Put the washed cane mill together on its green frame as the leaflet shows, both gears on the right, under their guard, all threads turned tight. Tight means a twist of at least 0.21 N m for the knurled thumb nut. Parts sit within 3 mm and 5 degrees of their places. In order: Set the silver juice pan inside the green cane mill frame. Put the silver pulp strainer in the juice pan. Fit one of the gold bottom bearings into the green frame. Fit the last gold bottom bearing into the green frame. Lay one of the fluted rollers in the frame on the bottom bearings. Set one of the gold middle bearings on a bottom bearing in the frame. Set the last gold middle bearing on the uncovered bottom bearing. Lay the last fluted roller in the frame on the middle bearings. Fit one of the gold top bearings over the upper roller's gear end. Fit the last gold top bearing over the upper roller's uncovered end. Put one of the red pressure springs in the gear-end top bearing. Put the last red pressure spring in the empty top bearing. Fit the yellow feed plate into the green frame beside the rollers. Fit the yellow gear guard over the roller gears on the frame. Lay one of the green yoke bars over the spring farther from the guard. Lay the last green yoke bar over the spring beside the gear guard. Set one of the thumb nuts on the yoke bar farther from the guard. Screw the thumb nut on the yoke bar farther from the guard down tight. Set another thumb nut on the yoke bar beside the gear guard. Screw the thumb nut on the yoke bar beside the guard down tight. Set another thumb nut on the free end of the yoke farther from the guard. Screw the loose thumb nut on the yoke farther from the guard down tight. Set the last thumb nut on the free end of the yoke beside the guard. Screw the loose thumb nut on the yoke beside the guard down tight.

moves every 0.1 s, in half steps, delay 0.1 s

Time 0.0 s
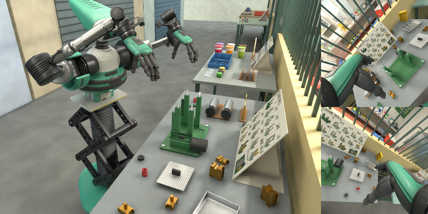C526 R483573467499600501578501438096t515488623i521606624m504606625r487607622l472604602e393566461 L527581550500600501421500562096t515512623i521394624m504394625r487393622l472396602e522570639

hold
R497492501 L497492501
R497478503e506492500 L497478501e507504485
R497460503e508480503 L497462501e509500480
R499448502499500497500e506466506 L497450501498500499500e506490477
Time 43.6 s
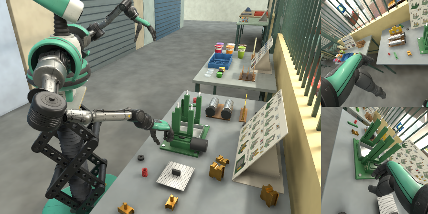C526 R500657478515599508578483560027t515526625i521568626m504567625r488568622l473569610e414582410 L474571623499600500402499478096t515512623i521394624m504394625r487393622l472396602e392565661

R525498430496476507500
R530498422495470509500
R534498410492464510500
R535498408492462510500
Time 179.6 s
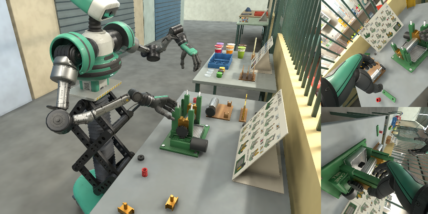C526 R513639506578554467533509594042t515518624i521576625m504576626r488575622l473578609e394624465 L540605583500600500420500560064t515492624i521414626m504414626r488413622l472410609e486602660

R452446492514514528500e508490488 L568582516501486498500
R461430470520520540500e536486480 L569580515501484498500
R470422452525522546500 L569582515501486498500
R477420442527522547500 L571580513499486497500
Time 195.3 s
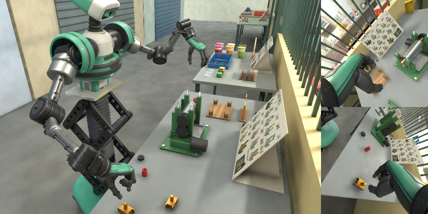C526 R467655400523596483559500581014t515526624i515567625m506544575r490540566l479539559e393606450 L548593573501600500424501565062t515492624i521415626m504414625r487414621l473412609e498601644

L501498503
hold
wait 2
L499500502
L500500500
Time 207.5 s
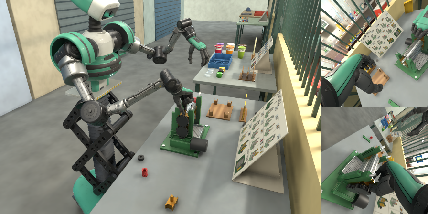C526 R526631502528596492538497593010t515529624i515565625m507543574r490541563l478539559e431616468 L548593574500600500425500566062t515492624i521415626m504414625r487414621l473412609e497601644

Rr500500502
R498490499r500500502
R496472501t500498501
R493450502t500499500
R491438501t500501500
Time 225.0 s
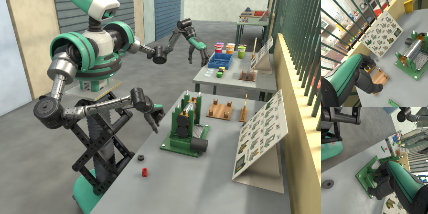C526 R492643476536593497510499599025t515519625i515574626m506544574r490540566l479539559e393604449 L548593574500600500425500566062t515492624i521415626m504414625r487414621l473412609e497601644

R460554406500494500500
R461552407498492499500
R465548410498492499500
R467544417
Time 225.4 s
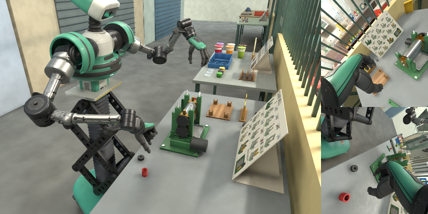C526 R484654456537593499505499600025t515519625i515574626m506544574r490540566l479539559e388603449 L548593574500600500425500566062t515492624i521415626m504414625r487414621l473412609e497601644

R473534434500496500500
R483522456
R492510478497498501500
hold
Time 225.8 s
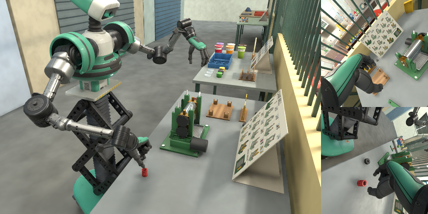C526 R480660446537593500503499600025t515519625i515574626m506544574r490540566l479539559e388603449 L548593574500600500425500566062t515492624i521415626m504414625r487414621l473412609e497601644

R500500500
R500500500
hold
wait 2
R504516499
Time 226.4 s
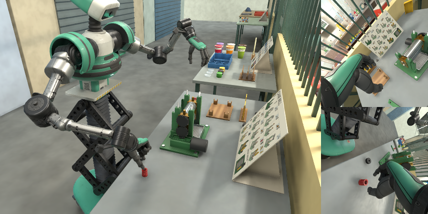C526 R480660446537593499503500600025t515519625i515574626m506544574r490540566l479539559e388603449 L548593574500600500425500566062t515492624i521415626m504414625r487414621l473412609e497601644

R508532496
R508540496
R505540497
R503536499
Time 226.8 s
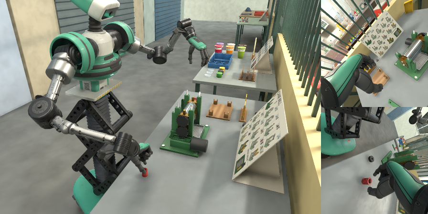C526 R481668445537593499503500600025t515519625i515574626m506544574r490540566l479539559e392607451 L548593574500600500425500566062t515492624i521415626m504414625r487414621l473412609e497601644

R502528501
R499516502
hold
hold
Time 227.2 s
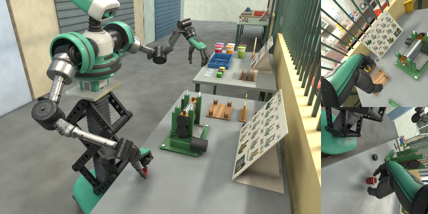C526 R481672445537593499503500600025t515519625i515574626m506544574r490540566l479539559e393609452 L548593574500600500425500566062t515492624i521415626m504414625r487414621l473412609e497601644

Rt500503500i500496500
Rt500506500i500494500
hold
Rt500505500i500494500
Rt500505500i500494500
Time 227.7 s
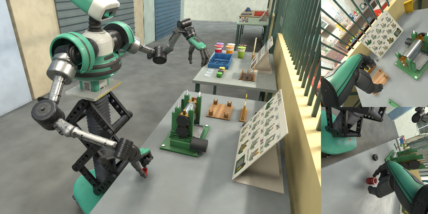C526 R481672445537593499503500600018t515524625i516569626m506544574r490540566l479539559e392609452 L548593574500600500425500566062t515492624i521415626m504414625r487414621l473412609e497601644

Ri500494500
Rt500505500i500494500
Rt500502500i500497500
Rt500504499i500494498
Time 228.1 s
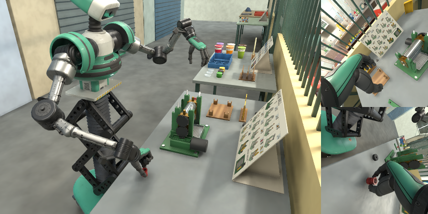C526 R481672445537593499503500600011t515528625i515564626m506544574r490540566l479539559e392609452 L548593574500600500425500566062t515492624i521415626m504414625r487414621l473412609e497601644

Rt500508498i501491497m500500497r500500497l500500497
Rl501500497
Rt501509498i501493498m500500497r500500497
Rt500502500i500498500m500500497r500500497l501501498
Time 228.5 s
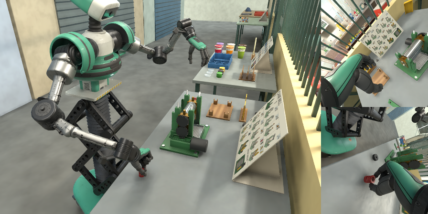C526 R481672445537593499503500600000t515535623i516555624m506544571r490540563l479539557e392609452 L548593574500600500425500566062t515492624i521415626m504414625r487414621l473412609e497601644

Rt500501500i500499500m500500497l500500498
Rt499499501i499502502m500500504r500500504l500500504
Rt500501501i500501502
Rt500502501i500500501l500500504
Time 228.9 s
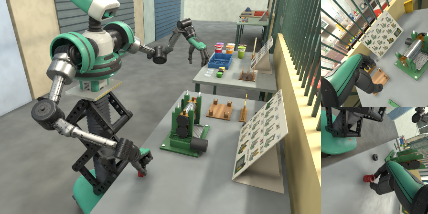C526 R481672445537593499503500600000t515536623i516555625m506543571r490540564l479539557e392609452 L548593574500600500425500566062t515492624i521415626m504414625r487414621l473412609e497601644

Rt500503500i501496500
Rt500504500i501495500
Rt500504500i500496500
hold
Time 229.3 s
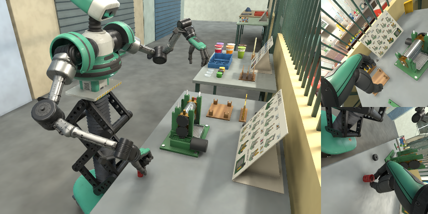C526 R481672445537593499503500600000t515540624i517552626m506544574r490540566l479539560e392609452 L548593574500600500425500566062t515492624i521415626m504414625r487414621l473412609e497601644

Ri500499499
Rt500498500i500503500
Rt500488501i499513501
Rt500483500i498519500
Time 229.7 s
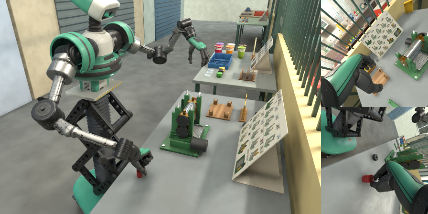C526 R481672445537593499503500600000t515536625i516554626m506544574r490540566l479539560e392609452 L548593574500600500425500566062t515492624i521415626m504414625r487414621l473412609e497601644

Rt500483499i498520499
Rt500489499i499513499
hold
hold
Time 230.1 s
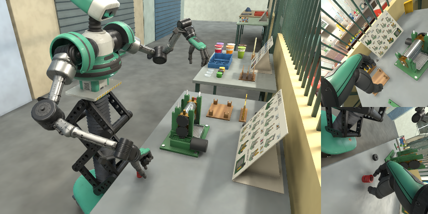C526 R481672445537593499503500600024t515520624i515574626m506544574r490540566l479539560e392609452 L548593574500600500425500566062t515492624i521415626m504414625r487414621l473412609e497601644

hold
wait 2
R494498500
R489498501
R485498499
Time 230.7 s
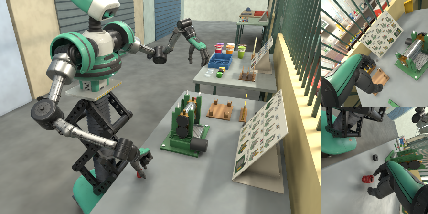C526 R480672445537593499503500600025t515519624i515574626m506544574r490540566l479539560e392608452 L548593574500600500425500566062t515492624i521415626m504414625r487414621l473412609e497601644

R485498499
R485496499498500499500
R487498500
R491500501
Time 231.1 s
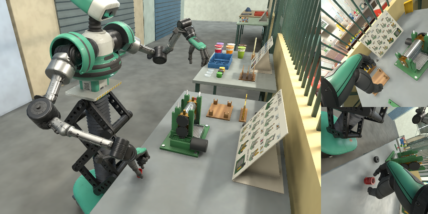C526 R477671445537593498503501600025t515519624i515574626m506544574r490540566l479539560e389607451 L548593574500600500425500566062t515492624i521415626m504414625r487414621l473412609e497601644

R496500501
hold
R498498499
hold
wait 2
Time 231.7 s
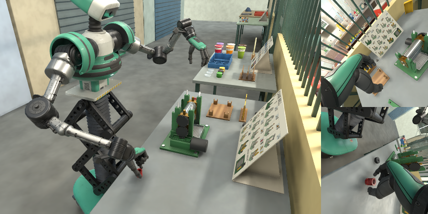C526 R476671445537593498503501600025t515519624i515574626m506544574r490540566l479539560e387606451 L548593574500600500425500566062t515492624i521415626m504414625r487414621l473412609e497601644

R499500497
R495500496500498500500
R493500496
R493500496
R495500496
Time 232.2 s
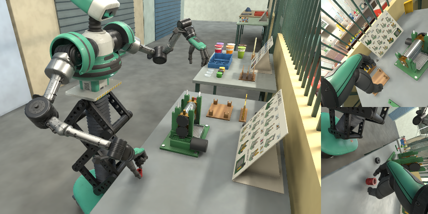C526 R475671444537593499502501600025t515519624i515574626m506544574r490540566l479539560e387606451 L548593574500600500425500566062t515492624i521415626m504414625r487414621l473412609e497601644

hold
hold
Rt500504500i500496500
Rt500506500i500494500
Ri500494500
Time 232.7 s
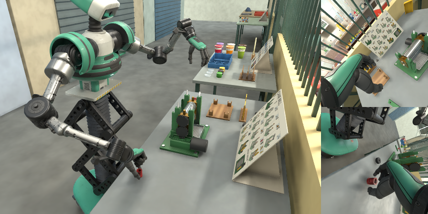C526 R475671444537593499502501600022t515521624i515572626m506544574r490540566l479539560e387606451 L548593574500600500425500566062t515492624i521415626m504414625r487414621l473412609e497601644

Rt500505500i500494500
Rt500504500i500494500
Rt500504500i500494500
Rt500504500i500493500
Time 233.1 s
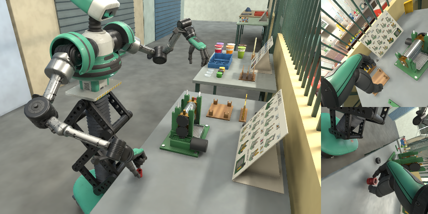C526 R475671444537593499502501600013t515526624i515566626m506544574r490540566l479539560e387606451 L548593574500600500425500566062t515492624i521415626m504414625r487414621l473412609e497601644

Rt500504500i501493500
Rt500502500i501496499
Rt500507498i501493497m500500498r500500498l500500498
Rt501511497i502490496m500500497r500500497
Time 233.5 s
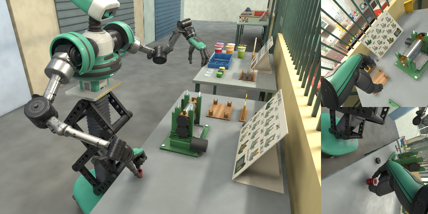C526 R475671444537593499502501600010t515528625i516562626m506544574r490540566l479539560e387606451 L548593574500600500425500566062t515492624i521415626m504414625r487414621l473412609e497601644

Ri501490497l501500497
Rt501512497i501489497m500500497r500500497
Ri501489497m500500497r500500497l501501497
Rt501511497m500500497
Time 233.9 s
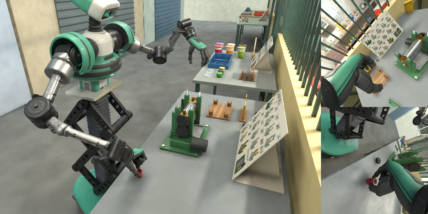C526 R475671444537593499502501600009t515529624i515561626m506544571r490540563l479539557e387606451 L548593574500600500425500566062t515492624i521415626m504414625r487414621l473412609e497601644

R500496500m500500497r500500497l500500498
R501482503m500500497l500500498
R505464504m500500497r500500497l500500498
R521450518500502500500
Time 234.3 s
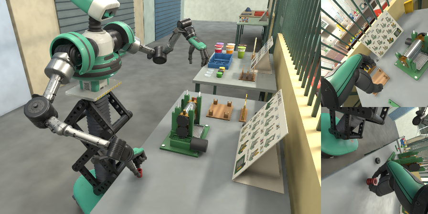C526 R475670444537593499502501600009t515529624i515562626m506544567r491540560l479540554e387605451 L548593574500600500425500566062t515492624i521415626m504414625r487414621l473412609e497601644

R540444532500504500500m500500497r499501498l500501498
R555438544500506500500
R563432551501508498500
R564430555501508498500m500501499r500501499l500501499
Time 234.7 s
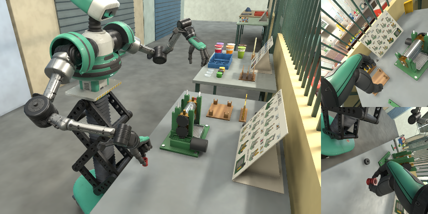C526 R483658450537593498505501600009t515529624i515562626m506544564r490541557l479541552e389604449 L548593574500600500425500566062t515492624i521415626m504414625r487414621l473412609e497601644

R563430557500508500500
R563430559500508500500
R562428561501508498500r500502499
R559430562501508498500
